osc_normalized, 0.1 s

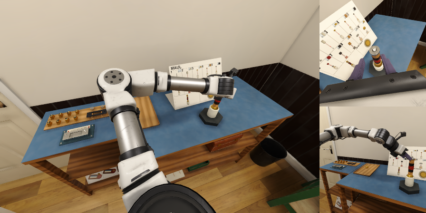R 822 -169 240, 75 -22 -62, -28 -96 0, 47. Base. Head 13 44. Camera 250 18 631, 70 16 -69, 23 -97 0

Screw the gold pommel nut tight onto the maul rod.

[-0.009, 0.143, -0.048, 0.005, 0.066, 0.020, 0.14, 0.000, 0.000, 0.000, 0.000, 0.000]
